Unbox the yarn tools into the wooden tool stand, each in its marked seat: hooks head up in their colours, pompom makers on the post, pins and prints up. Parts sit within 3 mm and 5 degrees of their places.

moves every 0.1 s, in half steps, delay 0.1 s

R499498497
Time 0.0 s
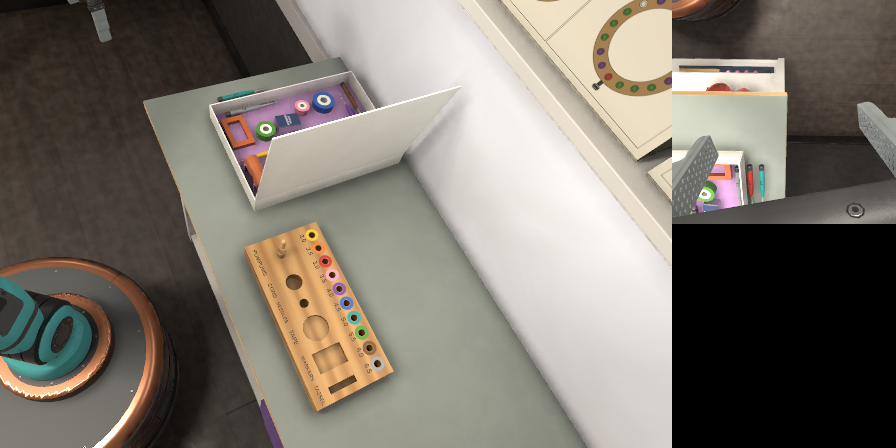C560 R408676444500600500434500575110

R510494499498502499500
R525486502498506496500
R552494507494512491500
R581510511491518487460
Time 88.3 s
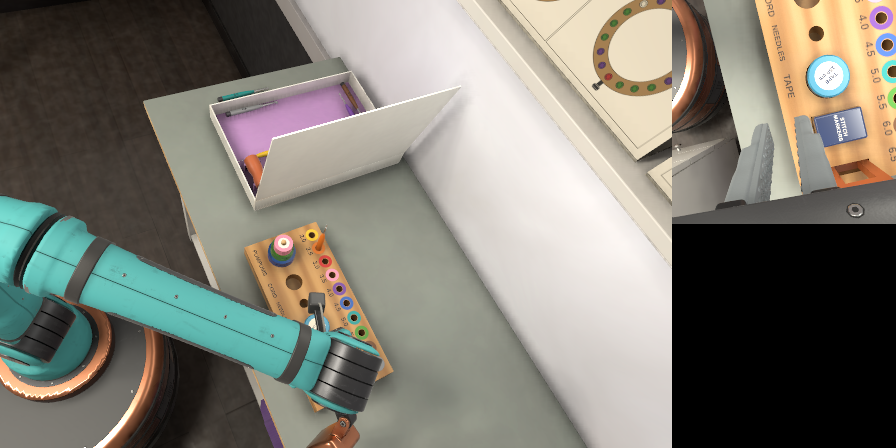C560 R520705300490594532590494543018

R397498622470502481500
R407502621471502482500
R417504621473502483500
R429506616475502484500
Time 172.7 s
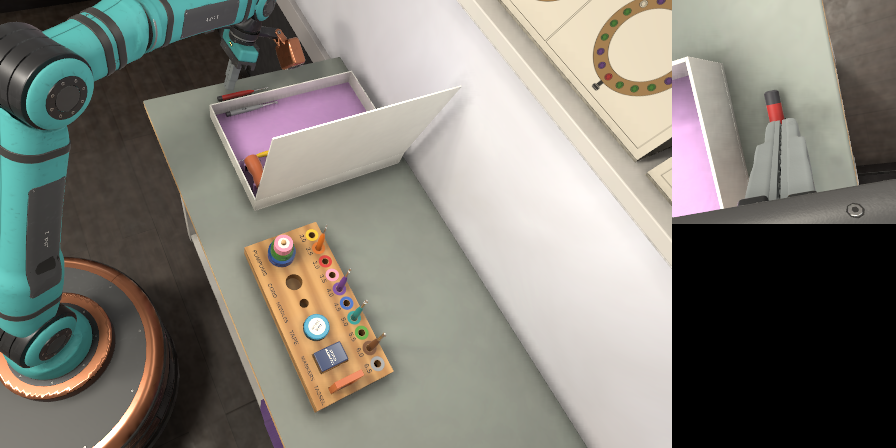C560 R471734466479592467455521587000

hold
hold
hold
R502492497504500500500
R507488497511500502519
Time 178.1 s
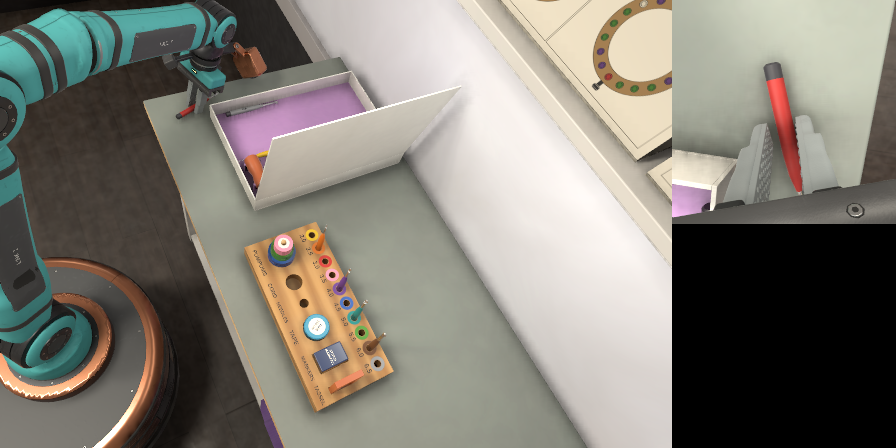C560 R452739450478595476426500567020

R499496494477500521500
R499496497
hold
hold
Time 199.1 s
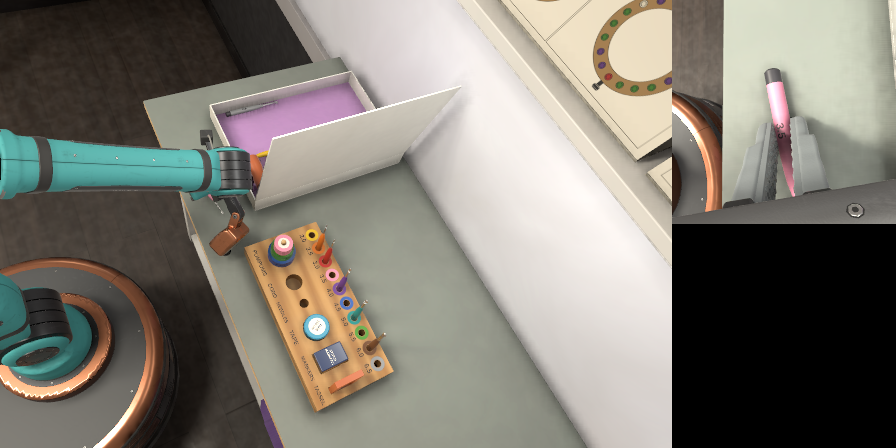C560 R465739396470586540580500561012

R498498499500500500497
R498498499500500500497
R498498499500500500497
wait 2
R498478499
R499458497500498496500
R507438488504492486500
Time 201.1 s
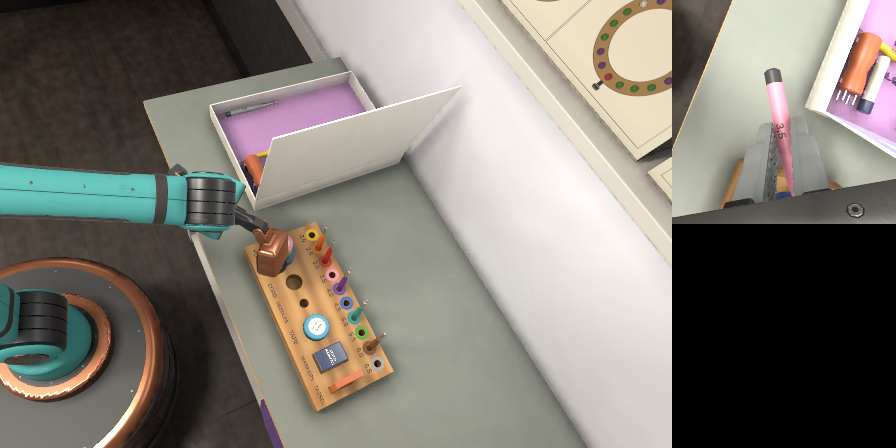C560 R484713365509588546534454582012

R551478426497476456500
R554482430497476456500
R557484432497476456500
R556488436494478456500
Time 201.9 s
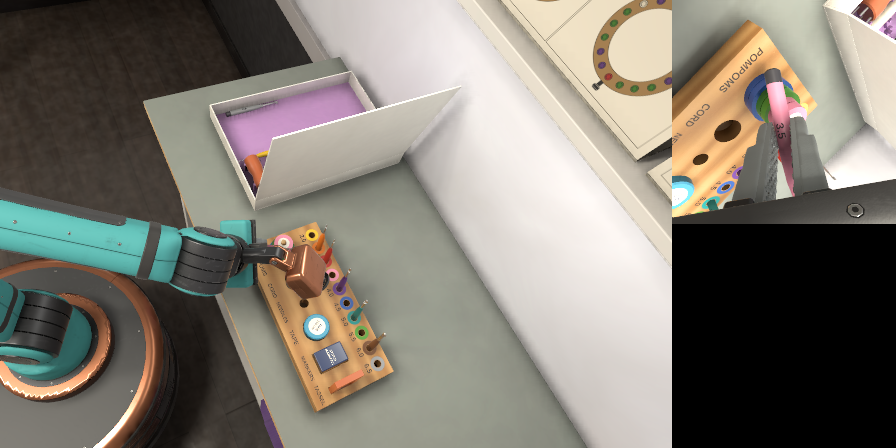C560 R503708343538578549484453587012

R567498464490480456500
R571502474488482455500
R574504480488482455500
R577508490488482455500
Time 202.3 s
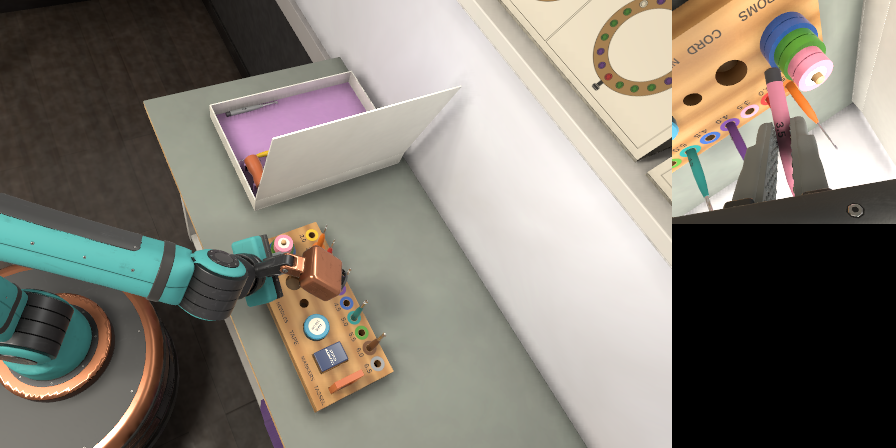C560 R515708338551570550463465586012

R579512498485482455500
R584518510485484455500
R583522519484486457500
R575526523487488461500
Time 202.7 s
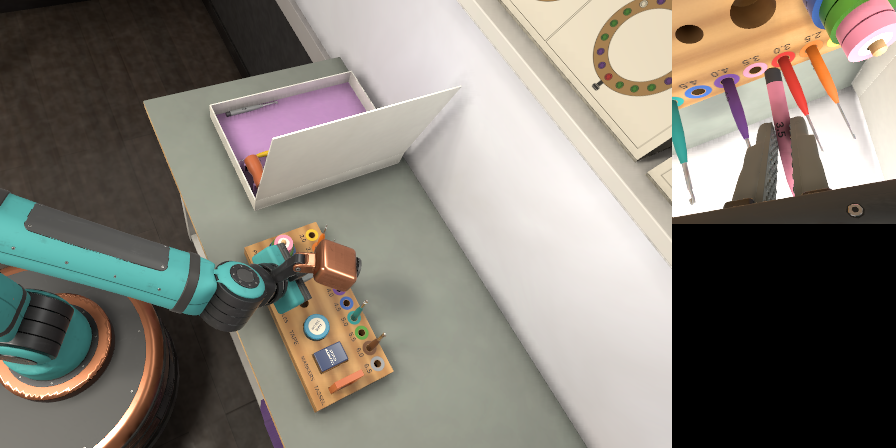C560 R529710338563559551447484583012

R561530524488490466500
R540534518492492479500
R523534512496496488500
R508524505
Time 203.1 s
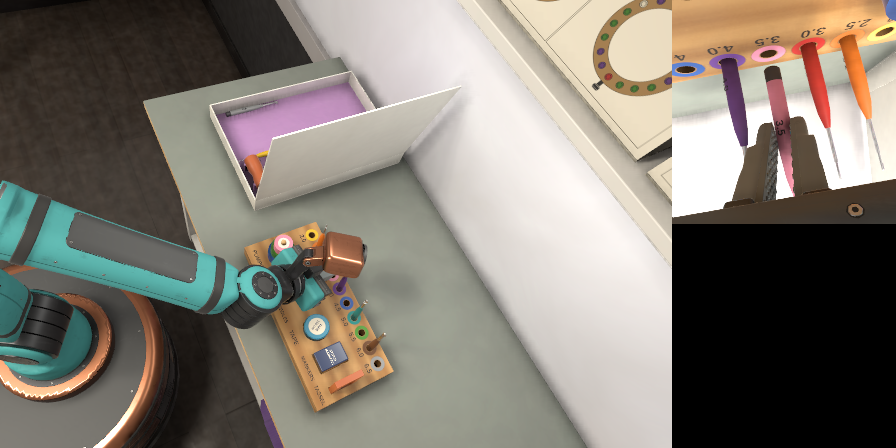C560 R539716342569551551441499581012

R501512503
hold
hold
hold
hold
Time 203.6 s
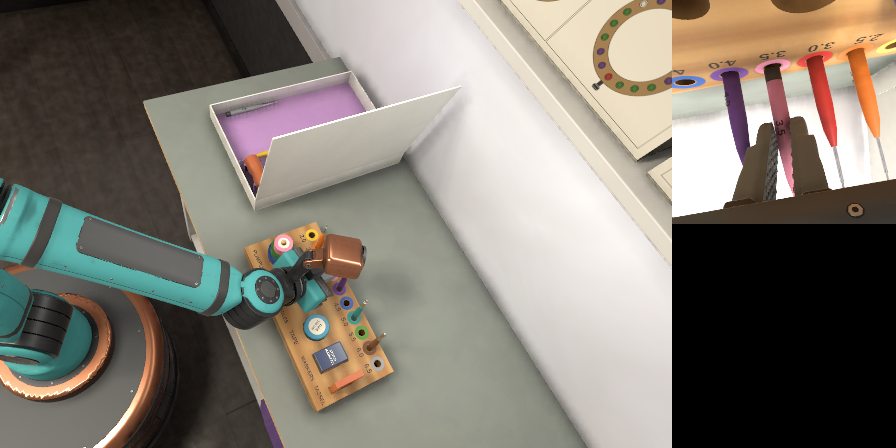C560 R540719343570550551441500581012

hold
R497496501
R496496502
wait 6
R497500501
R497504501
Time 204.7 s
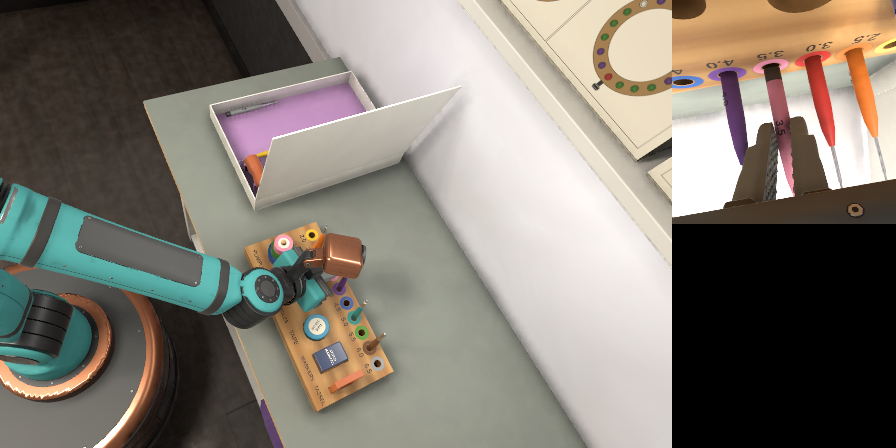C560 R540719343570550551441500581012

R497508501501500498500
R498510499
R498510499
R498510499
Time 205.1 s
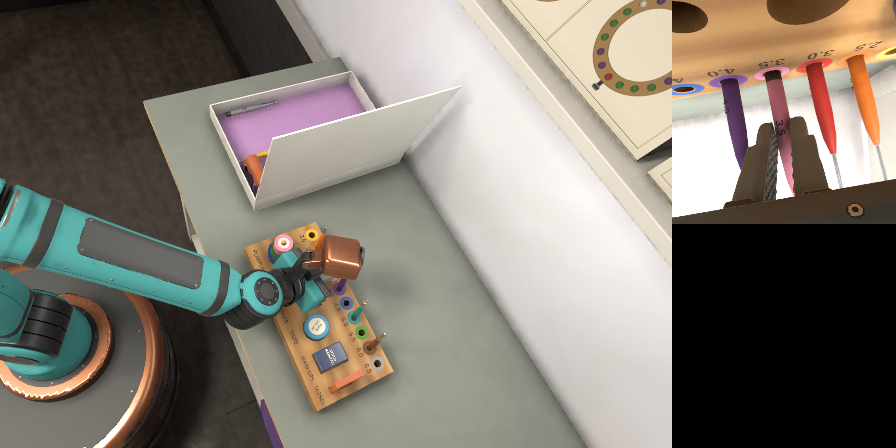C560 R540720343570549552441500580012

R497510501
R497512501
R497512501
R497512501
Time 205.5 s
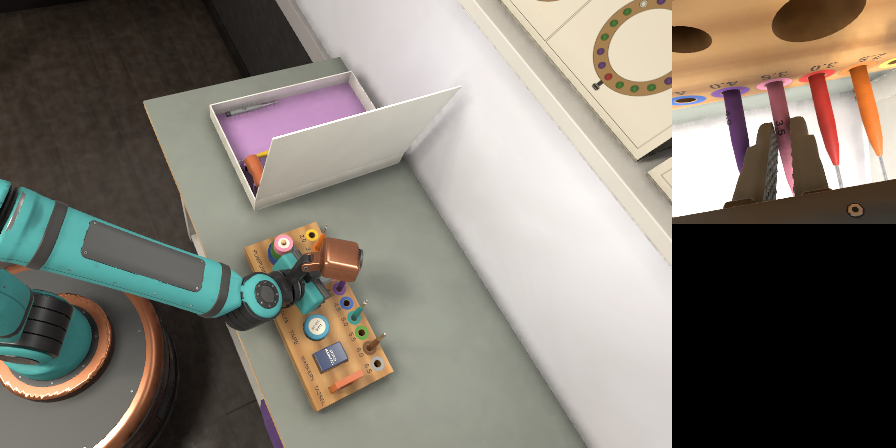C560 R540723343570549552441500580012

R497510501
R497510501
R498510499
R498510499
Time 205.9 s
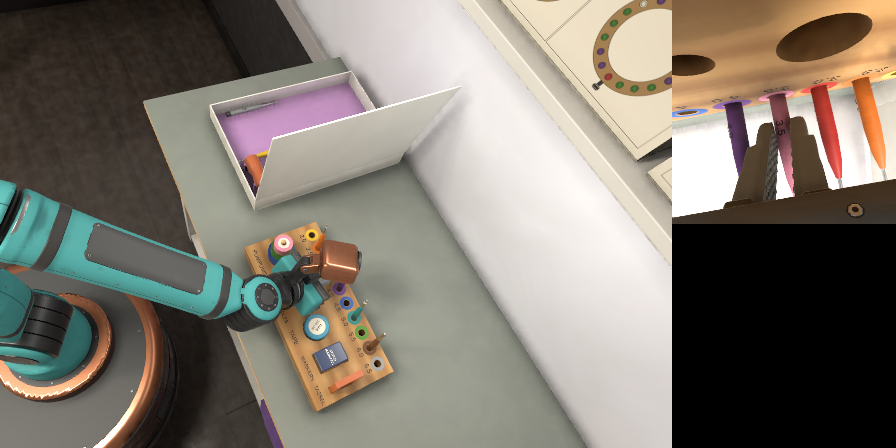C560 R540725343570549552441500580012

hold
hold
hold
R497498501
hold
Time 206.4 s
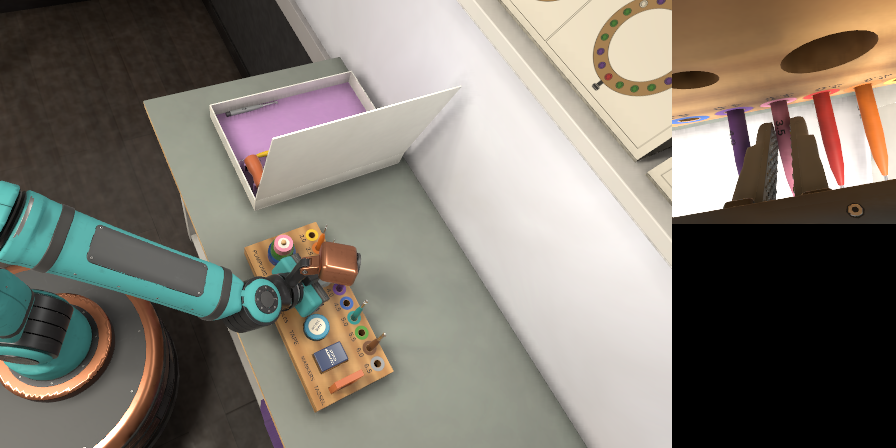C560 R540726343570549552441500581012

hold
hold
R497498501500500500508
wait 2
R498496499
hold
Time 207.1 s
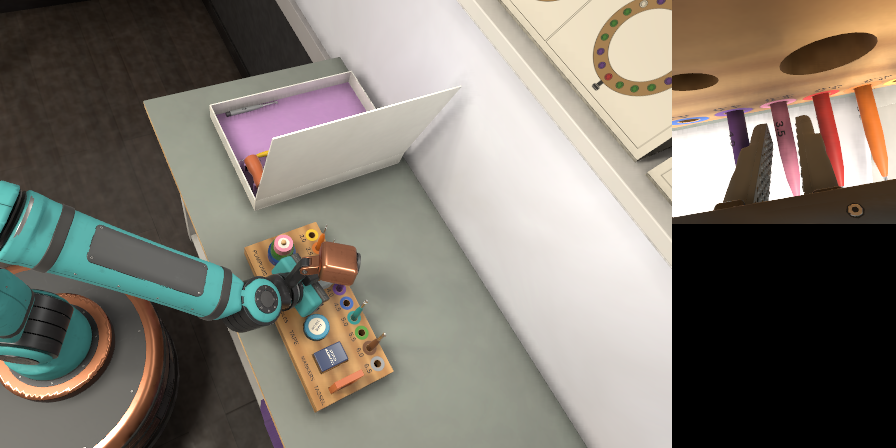C560 R540726343570549552441500581020

R486488491
R470480481
R443462471500506507500
R422450466504512517500
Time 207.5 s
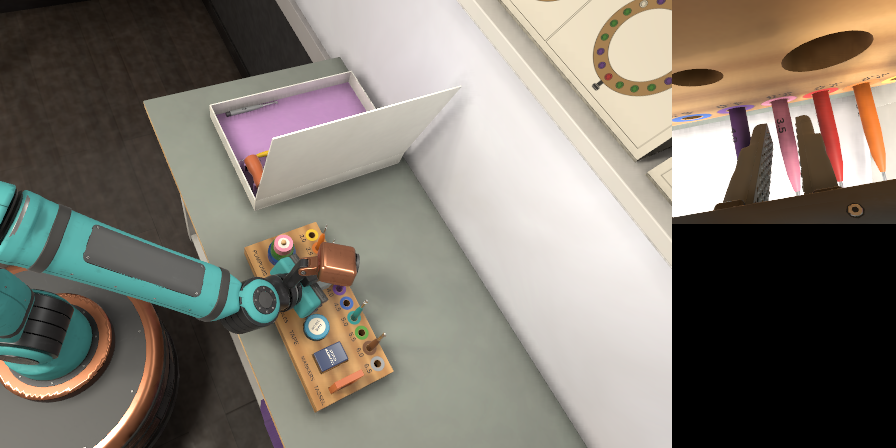C560 R538725342570549552441500581020

R407442475507520523500
R401444488508524529500
R404450506508528529500
R412458520508530529500
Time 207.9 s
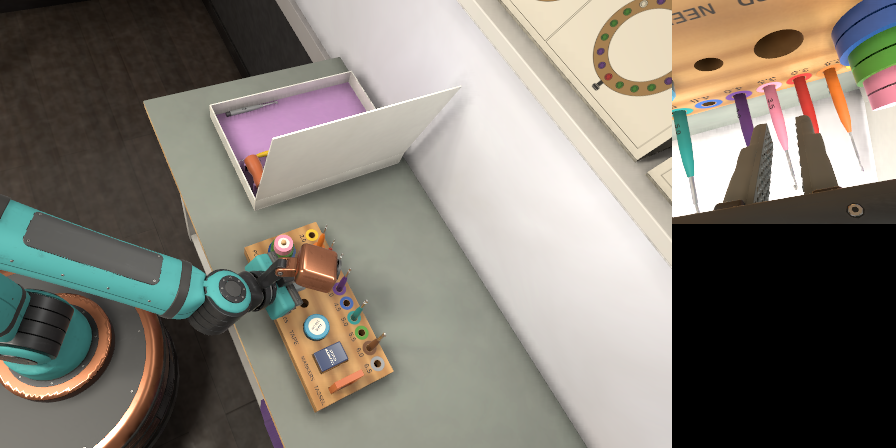C560 R524716337568556547449491585020

R422466531509530527500
R428470535507530526500
R435474540507528523500
R438478542507528523500
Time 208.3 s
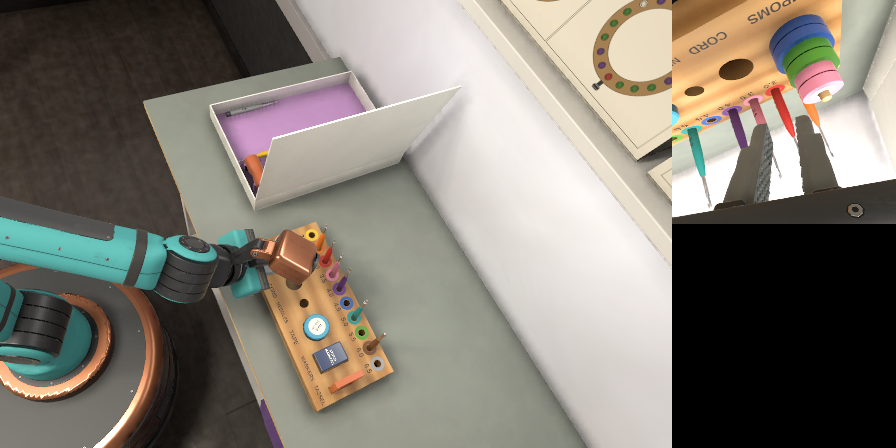C560 R510711341566565538467479592020

R444482545508528521500
R447486547506530520500
R449488551506530520500
R452490555506532520500
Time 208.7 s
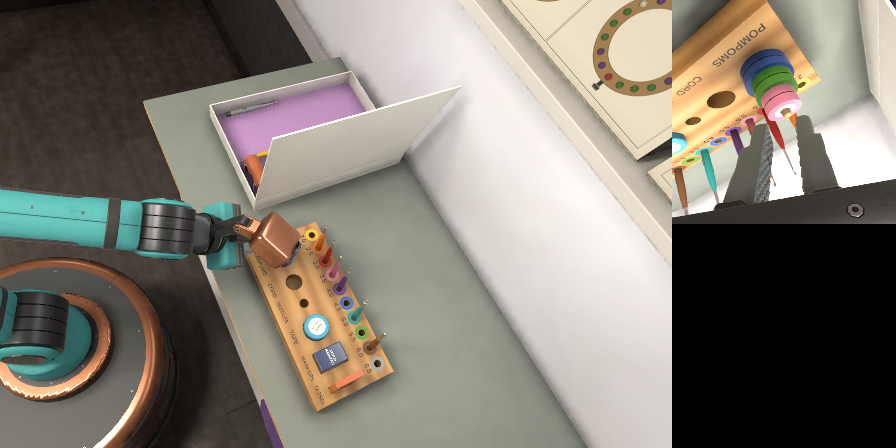C560 R500708349563572530485473595020

R453492560506534520500
R454494566506536520500
R454496573506538520500
R456500578505540522500
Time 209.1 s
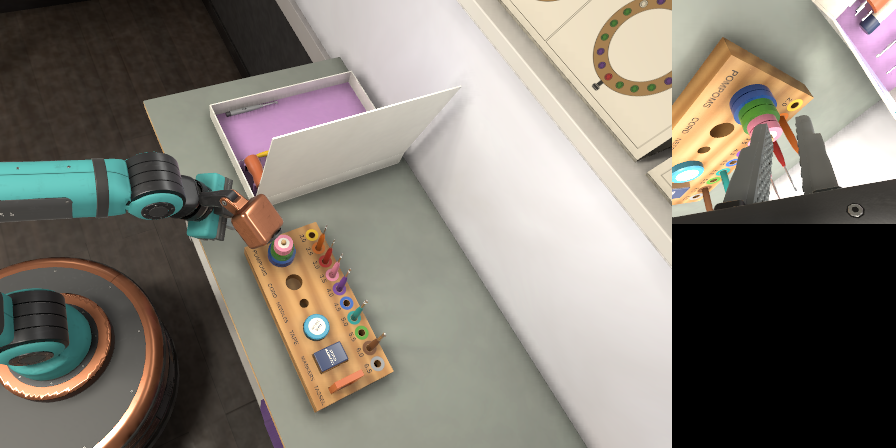C560 R492706359559578520507470595020

R459504585505542522500
R464506591503544521500
R471508595503544521500
R476512598502546520500
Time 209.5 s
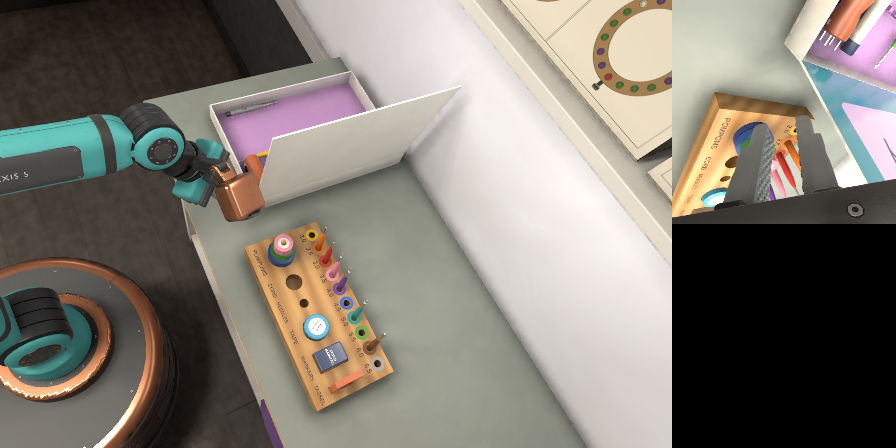C560 R485707373553584509533470589020

R484514601501546522500
R492516603499546521500
R501520607499546521500
R512522609498546518500
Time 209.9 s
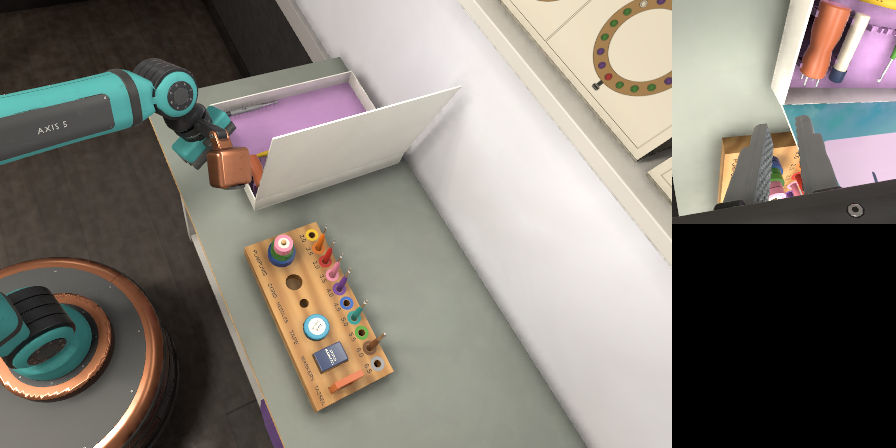C560 R482709389544590496559474577020

R529526612496546518500
R544528615496544518500
R565530611494538517500
R579528604496528514500
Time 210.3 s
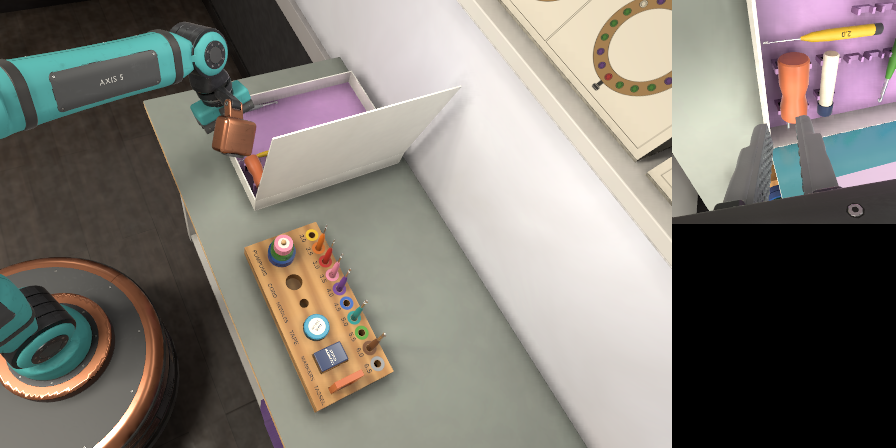C560 R486713408532593483580483558020

R595526593497518512500
R606526583500508512500
R616526571500504512500
R624524559501500510500
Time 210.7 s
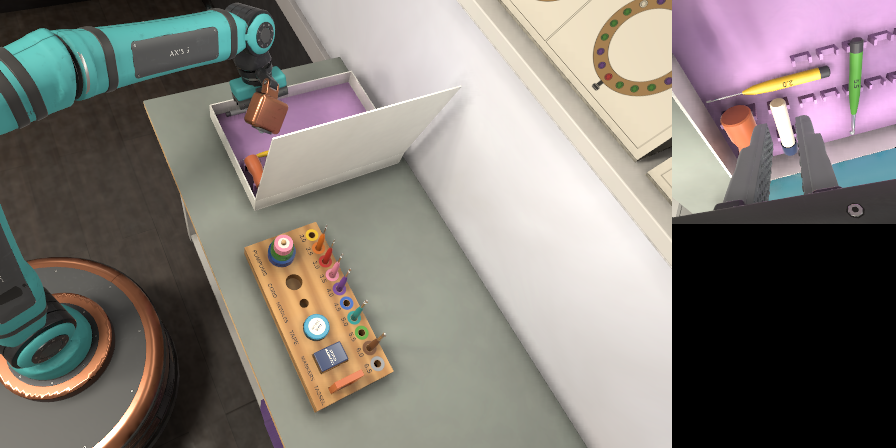C560 R501718425522595477588491547020

R627524546501500510500
R629524536501500510500
R620528528500502507500
R606530519501502506500
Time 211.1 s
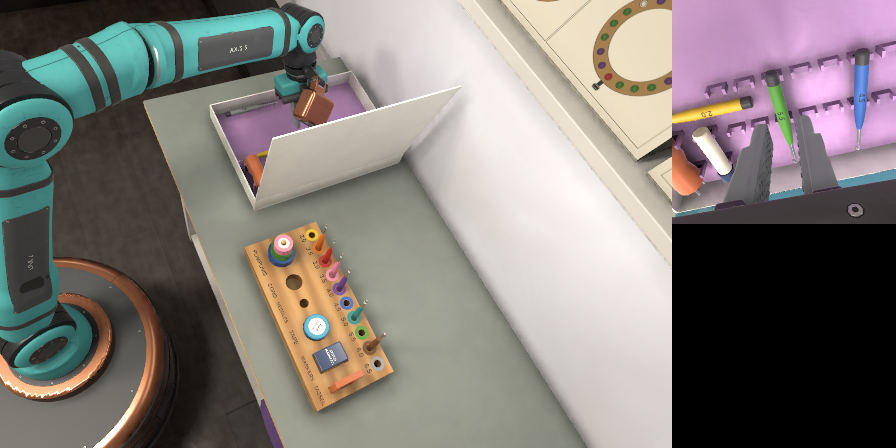C560 R522722435515596477588497547020

R581528513
R558526508502500501500
R532518506
R515510502500500500500
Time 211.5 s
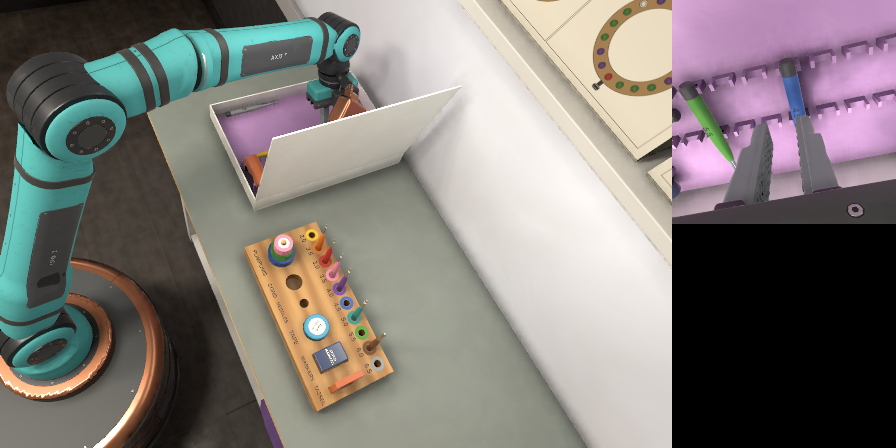C560 R537727438512597477589500546020

hold
hold
hold
hold
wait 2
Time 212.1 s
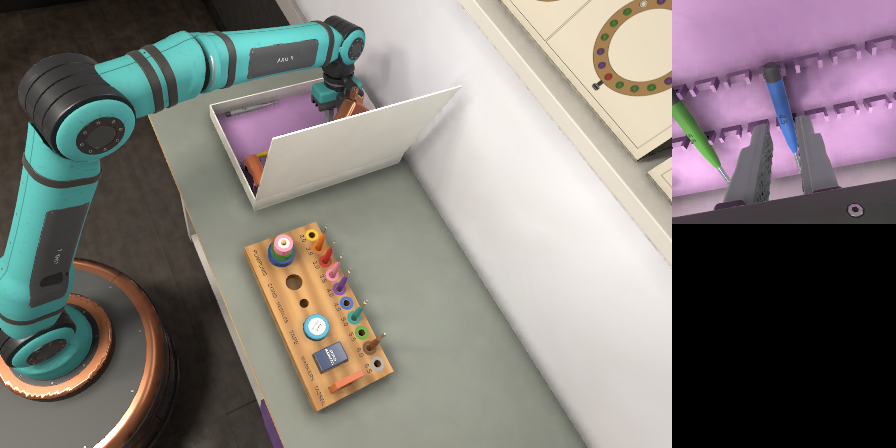C560 R539729439512597477589500546020

hold
R499512497
R500526496
R500536496
R501534498
R498524499
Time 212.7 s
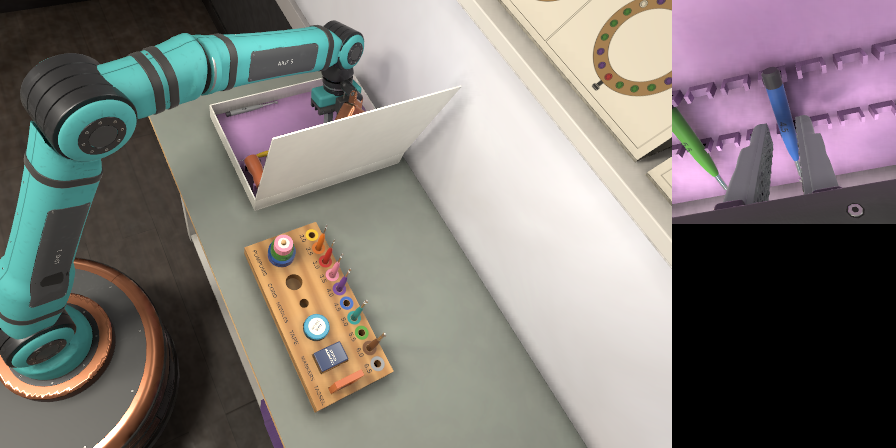C560 R540733438512597477589500546020

R498514499
R498506499
hold
hold
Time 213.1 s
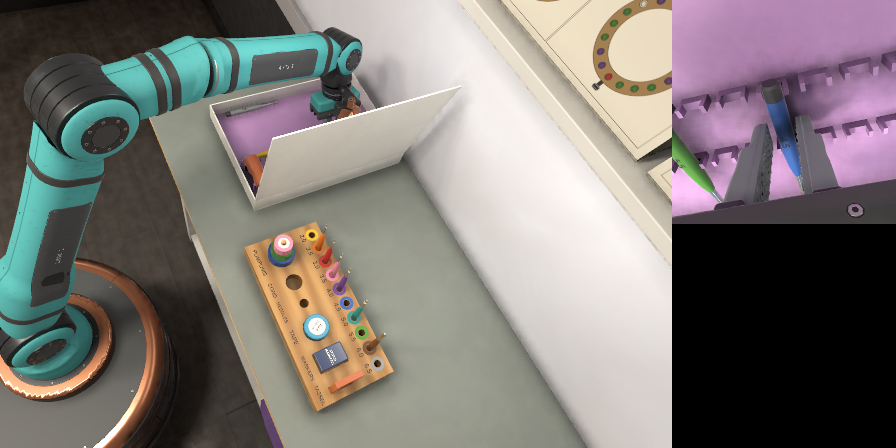C560 R540736438512597477589500546020

R498498499500500500496
hold
hold
hold
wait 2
